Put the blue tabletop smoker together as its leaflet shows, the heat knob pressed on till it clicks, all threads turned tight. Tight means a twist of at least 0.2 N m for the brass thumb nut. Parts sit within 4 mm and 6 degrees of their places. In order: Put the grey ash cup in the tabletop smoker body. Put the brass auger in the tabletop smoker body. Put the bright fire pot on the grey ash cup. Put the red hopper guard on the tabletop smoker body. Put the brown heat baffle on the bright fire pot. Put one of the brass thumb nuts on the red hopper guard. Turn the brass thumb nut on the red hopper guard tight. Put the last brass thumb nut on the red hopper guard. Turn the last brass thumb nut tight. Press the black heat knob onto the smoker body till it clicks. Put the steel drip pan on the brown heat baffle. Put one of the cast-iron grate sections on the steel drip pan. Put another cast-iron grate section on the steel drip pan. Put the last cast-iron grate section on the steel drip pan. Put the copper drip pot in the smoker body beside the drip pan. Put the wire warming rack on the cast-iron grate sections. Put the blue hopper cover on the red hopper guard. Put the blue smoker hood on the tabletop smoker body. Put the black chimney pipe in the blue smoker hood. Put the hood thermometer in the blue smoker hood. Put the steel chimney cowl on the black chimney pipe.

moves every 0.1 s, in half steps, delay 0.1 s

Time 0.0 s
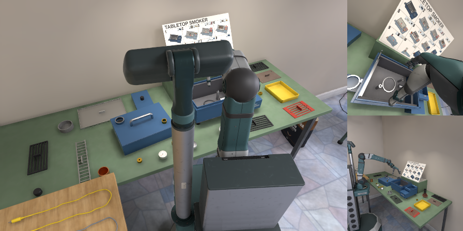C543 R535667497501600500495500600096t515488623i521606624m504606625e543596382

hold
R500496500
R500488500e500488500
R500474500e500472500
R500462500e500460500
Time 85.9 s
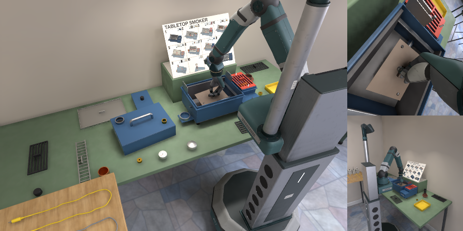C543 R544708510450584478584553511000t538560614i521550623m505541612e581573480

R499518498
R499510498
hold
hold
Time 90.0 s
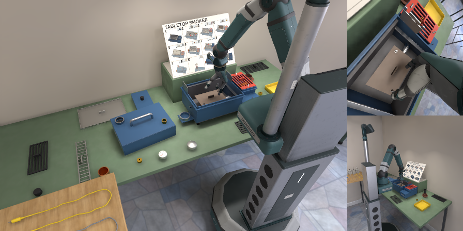C543 R548697511448582478581556516052t515502624i515595625m507544574e588567475

R584450520514474513500t500514500i500487500
R590460522517472510500t500511500i500487500
R593478525521472509500t500503500i500496500
R592494528522472505500t501512498i501487499m500500498
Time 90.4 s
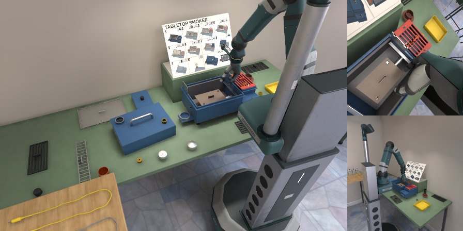C543 R566687515445580476571560537030t515516625i515579625m507544574e604559466

R591506532523472500500t500502500i500497500m499500500
R590514535524472498500t501506499i501491499m500500499
R588516535525474493500t500496501i500503501m500500501
R583518534525474492500
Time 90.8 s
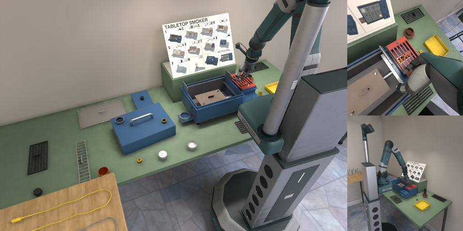C543 R585687522448583478560553560020t516522624i516572625m506544573e611558463

R581518535524474488500
R577520536521474484500
R573520535520474482500
R571522535520474480500
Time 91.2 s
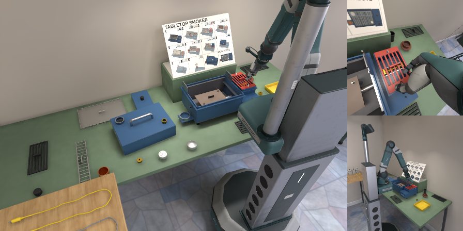C543 R601691529459590484549537579024t515519625i516574626m506544574e615559468

R567526536519474478500
R563530537517474479500
R561540538515476478500
R561550536514476476500
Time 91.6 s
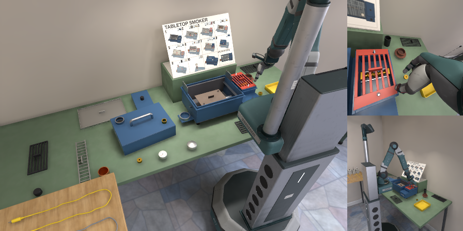C543 R615697538475596490536519591025t515519625i516574626m506544574e619562477

R557564537514476476500
R550576535512478476500
R540580527510482481500
R527578518507488486500
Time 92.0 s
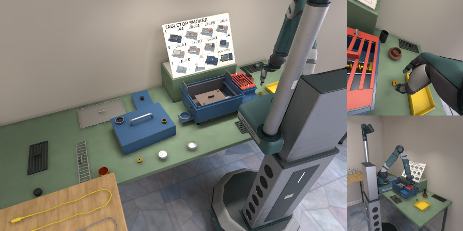C543 R627710546493600496521505598025t515519625i516574626m506544574e625572493

R515566509504494493500
R507550504503498497500
R504528501
hold
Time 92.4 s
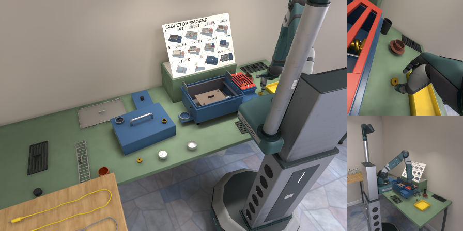C543 R631724549500600500516500599025t515519625i516574626m506544574e628584505

hold
hold
R498514501
R498526499
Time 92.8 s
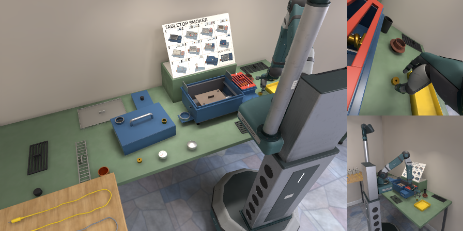C543 R631725548500600500516500599025t515519625i516574626m506544574e628585506

R498532499
R500530500
R500526500
R500520500
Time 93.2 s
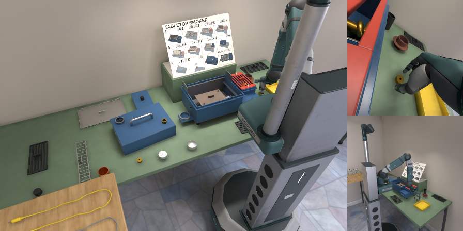C543 R631731548500600500516500599025t515519625i516574626m506544574e629591511

hold
R500502500
R500500500
hold
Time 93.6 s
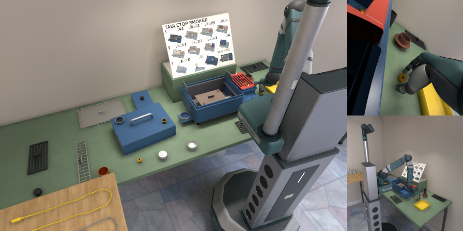C543 R631734548500600500516500599025t515519625i516574626m506544574e629593512

Rt500507500i500494500
hold
Ri500493500
Rt500505500i500493500
Rt500505500i500493500
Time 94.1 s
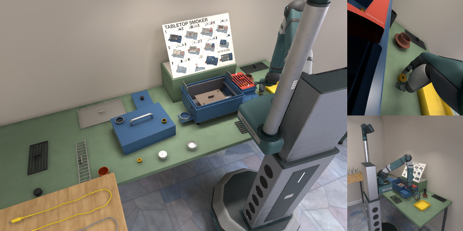C543 R631734548500600500516500599015t516526625i516568626m506544574e629593512

Rt500505500i500493500
Rt500503499i500495499
Rt500508498i501490497m500500498
Rt501514495i502485494m500500497
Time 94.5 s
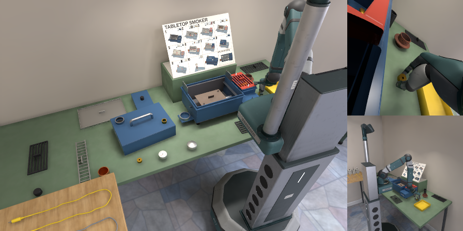C543 R631734548500600500516500599011t516527625i515564626m506544574e629593512

Rt501517495i503484494m500500497
R500496500t501518495i503484495m500500497
R498474501m500500497
R492448502500498500500i502484495m500500497
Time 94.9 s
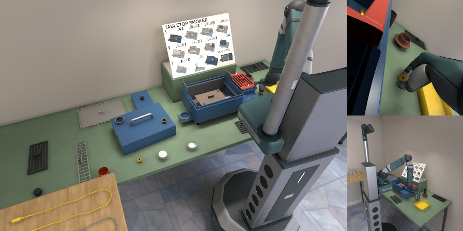C543 R631733548500600500516500599010t516529624i516563626m507544570e629593512

R478428504500494500500i502483494m500500497
R462416506500490500500
R447416510500486500500m500500497
R435418511500482500500
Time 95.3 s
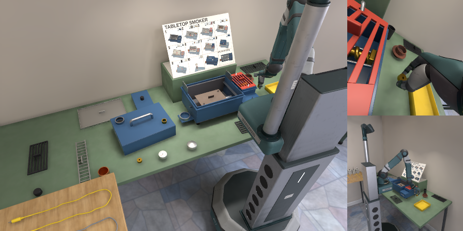C543 R625717549500600501510499599009t516529624i516563626m507544567e625581502

R427422513498480501500m500500497
R421424514498480501500
R419426515500480500500
R417430515501480502500m500501498
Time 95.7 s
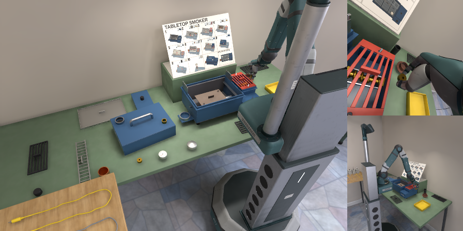C543 R610700552500600500496500600009t516529624i516563626m507544564e617569488

R413436514501480502500
R415448514498480501500
R429480512498484501500
R448514507501490502500
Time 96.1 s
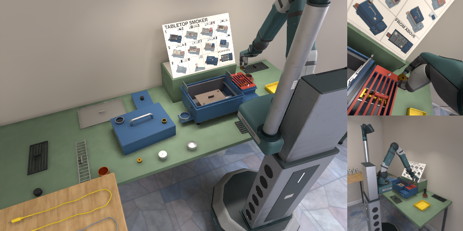C543 R593688555501600500481500598010t516529624i516563626m507545562e612563478

R470530504501494502500
R486528502
R496516499
hold
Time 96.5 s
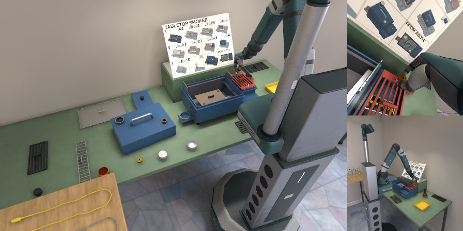C543 R588694555500600500478500597010t516529624i516563626m507545562e608566483

hold
hold
R499510502502500501500
R497518503
R498522501
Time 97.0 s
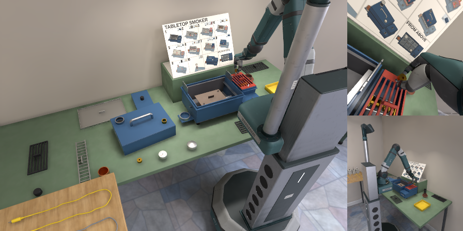C543 R588694555500600501478499597010t516529624i516563626m507545562e608566484

R500518500
R500510500
hold
hold
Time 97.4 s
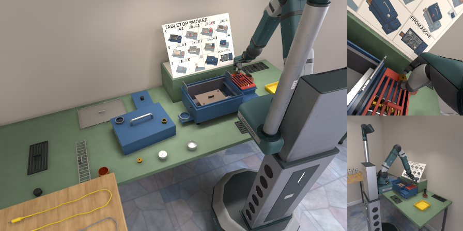C543 R587698556500600501478499597010t516529624i516563626m507545562e607568487

Rt501515496i502485495m500500501
Rt500501499i500499499m500500502
Rt500495500i501505500
Rt496496500i504504500m500500503
R500500500t490499500i509501500
Rt486504500i513496500m500499502
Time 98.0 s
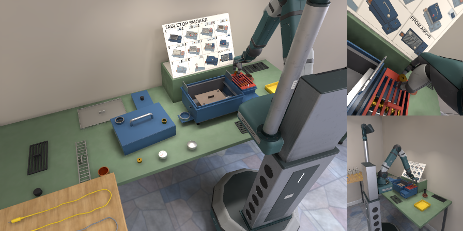C543 R587698556500600501478499597015t515525624i517566625m507545564e607568487

Rt487507500i512493500m500500502
Rt495509500i506492500
Rt504513499i497488498
Rt511516498i492484495m500500501
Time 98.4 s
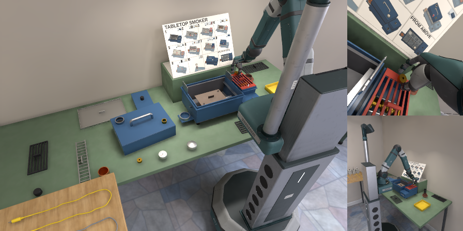C543 R587698556500600501478499597007t500530625i531560626m507545567e607568487

Rt515511499
Ri494489496
Rt514511498m500500501
Rt514512497i494489495
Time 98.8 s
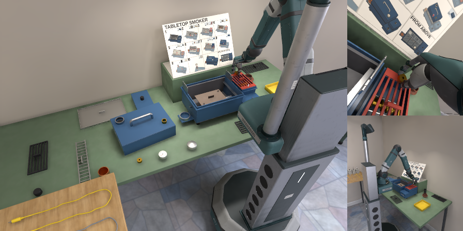C543 R587698556499600501478499597003t505532625i527557626m507545568e607568487

Rt513514496i493488494
Rt514515495
Ri494486494
Rt512517494i496485494
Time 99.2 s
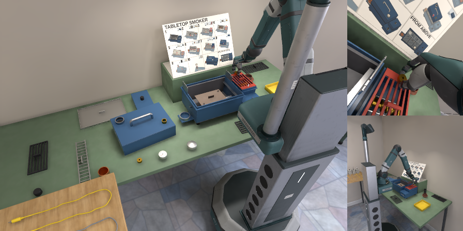C543 R587698556500600501478499597007t508530625i522560626m507545569e607568487

Rt511518494
Rt504500499i497501500
Rt503498499i499503500
Rt502496500i499505500
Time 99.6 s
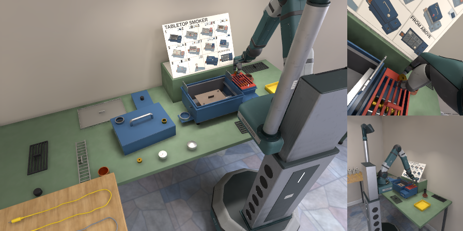C543 R587698556500600501478499597010t516528625i516562626m507545569e607569487

Rt499497500i501504500
Rt492499500i506502500
Rt486503500i512497500
Rt484507500i514493500
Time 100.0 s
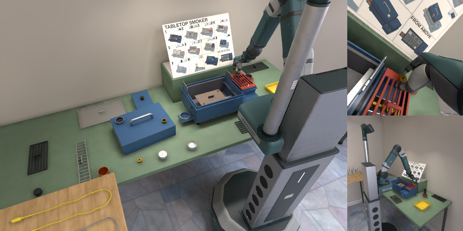C543 R587698556499600501478499597016t515525625i517567626m507545569e607568487

Rt490508500i510492500
Rt500511499i501490498
Rt509515498i494486496
Rt513516497i492484494
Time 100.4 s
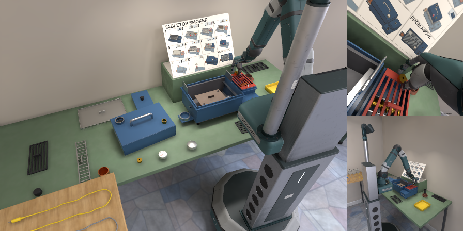C543 R587698556500600501478499597004t500532625i530559626m507545569e607568487

Rt515510499i494488496
Rt514510498
Rt514511498i493489495
Rt514512496i492488494
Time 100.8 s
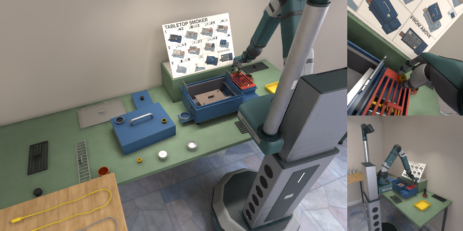C543 R588698556499600501478499597002t504533625i528556626m507545569e607568487

Rt514514496
Rt514515495i494486494
Rt513517494i496485494
Rt512518494
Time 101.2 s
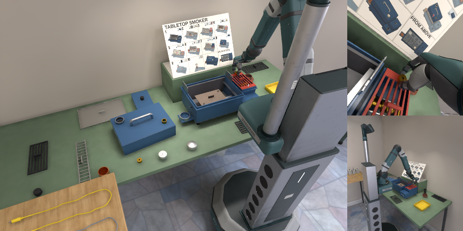C543 R587698556499600501478499597008t508529625i521560626m507545569e607568487

hold
Rt505500500i498502500
Rt503496500i498505500
hold
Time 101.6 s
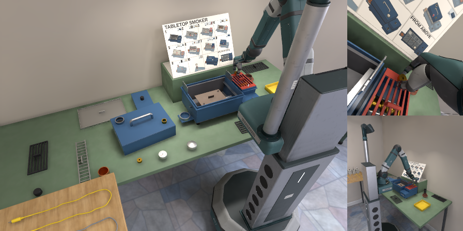C543 R587698556499600501478499597011t515528625i516563626m507545569e607569487

Rt496497500i504503500
Rt488501500i510499500
Rt484505500i514495500
Rt486508500i512493500
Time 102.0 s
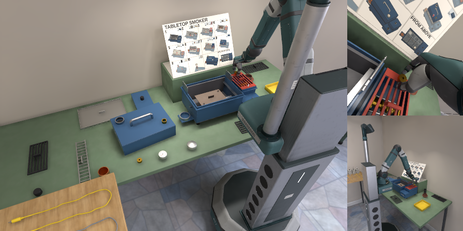C543 R587698556499600501478499597016t512524625i519567626m507545569e607568487

Rt496510499i505491499
Rt506514498i496487497
Rt513516497i492484495
Rt515511499i493488496
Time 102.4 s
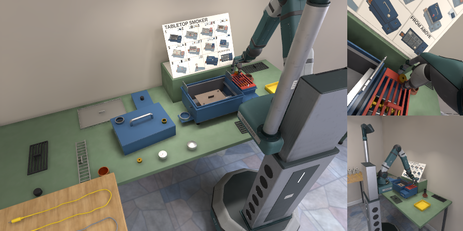C543 R587698555500600501478499597002t501534625i529557625m507545569e607568487

hold
Rt514511498i494488495
Rt514512496i494488494
Rt514513496i493487494
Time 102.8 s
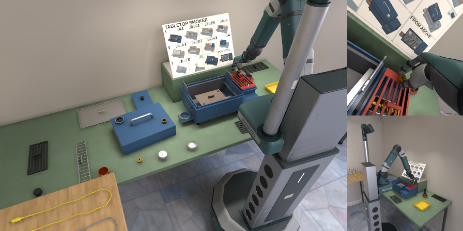C543 R587698556499600501478499597004t504532625i527557626m507545569e607568487

Rt515515495
Rt514516495i494486494
Rt513518494
hold
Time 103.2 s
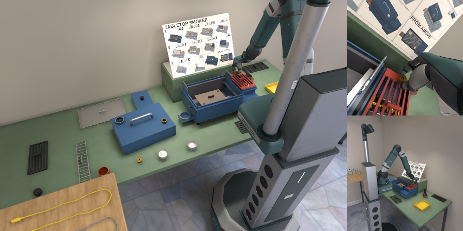C543 R587698556499600501478499597010t511528625i518562626m507545569e607569487

Rt505501499i498501500
Rt503497500i499503500
Rt502496500i499504500
Rt498497500i502503500
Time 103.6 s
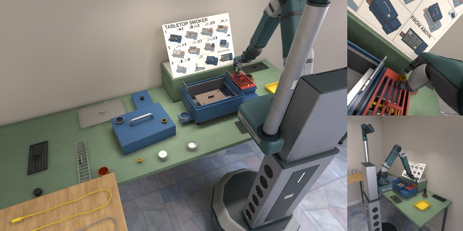C543 R587698556499600501478499597012t516527625i515564626m507545569e607568487

Rt491499500i508501500
Rt485504500i513497500
Rt485507500i514493500
Rt491509499i508492499
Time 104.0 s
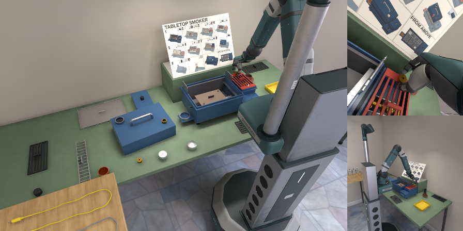C543 R587698556500600501478499597015t509525625i523566626m507545569e607568487

Rt502512499i500489498
Rt510515498i493485495
Rt513516498i492484495
Rt514511499i493488496
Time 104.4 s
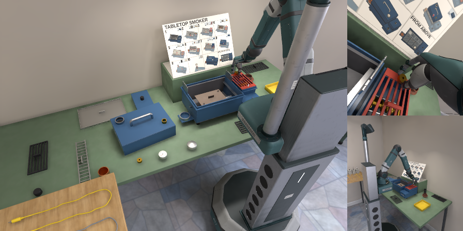C543 R587698555500600501478499597002t502534625i529556625m507545569e607568487

Rt514511498
Rt514512497i492488494
Rt515513496
Rt515514495
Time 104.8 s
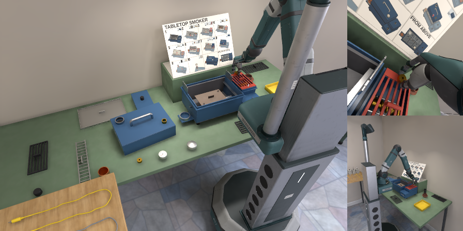C543 R587698556499600501478499597005t505531625i525558626m507545569e607568487

Rt514516495i495486494
Rt513517494i495485494
Rt512518494
hold
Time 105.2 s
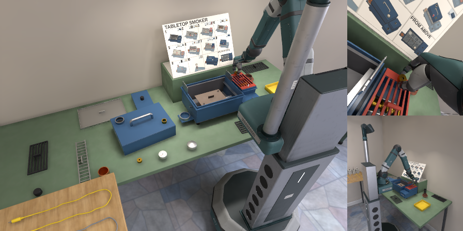C543 R587698556499600501478499597010t512528625i518562626m507545569e607568487

Rt504499500i498502500
Rt501496500i499505500
Rt498496500
Rt492498500i505502500
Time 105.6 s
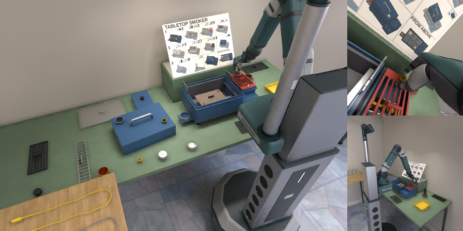C543 R587698556499600501478499597014t518526625i515565626m507545569e607568487

Rt486502500i511498500
Rt484506500i515494500
Rt489508499i511493499
Rt498510499i503491498
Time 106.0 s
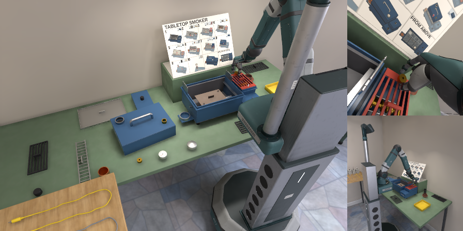C543 R587698556500600501478499597011t503528625i528563626m507545569e607568487

Rt508514499i495487497
Rt513516498i492484495
Rt514511499i493488496
Rt514511498
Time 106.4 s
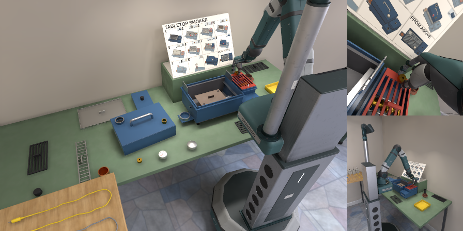C543 R587698555500600501478499597002t503533625i528556625m507545569e607568487

Rt514512497
Rt514514496i494488494
R500502500t514515495i494488494
Rt513516495i493487494
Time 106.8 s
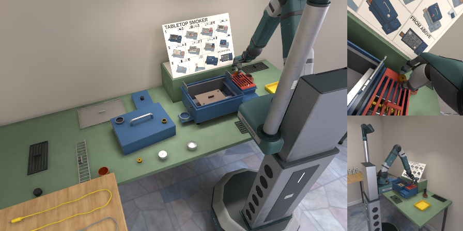C543 R587698556500600501478499597007t507530625i525558626m507545569e607568487

Rt513517494
Rt511518494i496485494
Rt509519494i499484495
Rt503500499i498502500
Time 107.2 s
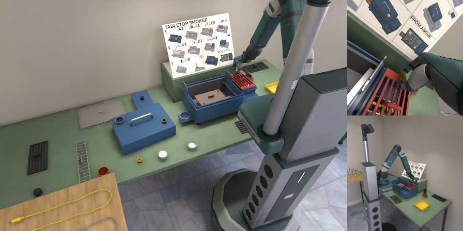C543 R587698556499600501478499597010t515528625i516561625m507545569e607569487

Rt501497499i499505500
Rt500496500i499505500
Rt496497500i503503500
Rt490500500i509500500
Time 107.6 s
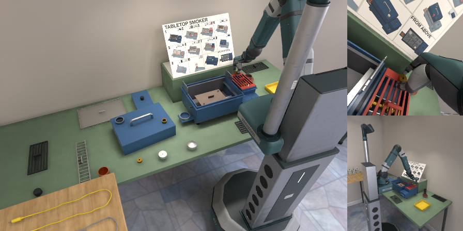C543 R587698556500600501478499597015t517525624i515566626m507545569e607569487

Rt485504500i514496500
Rt486507500i514493500
Rt494509500i507492499
Rt504513499i498488497
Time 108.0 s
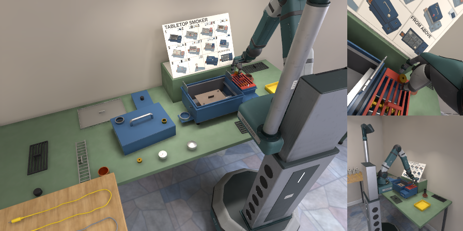C543 R587698556500600501478499597009t501529625i530562626m507545569e607569487

Rt511516498i492484495
Rt514511499i492487496
Rt514510499
Rt514511498
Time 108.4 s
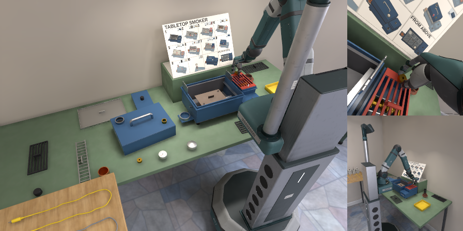C543 R587698555499600501478499597002t504533625i527556625m507545569e607569487

Rt513513497i494488495
Rt513514496i494488494
Rt514515495i494487494
Rt514516494i495486494
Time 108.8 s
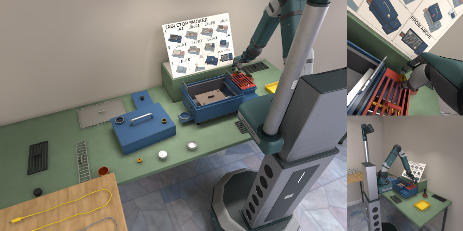C543 R587698556499600501478499597007t507530625i523559626m507545569e607568487

Rt513517494i496485494
Rt511518494i497484494
Rt504501500i496501500
Rt503498500i498503500
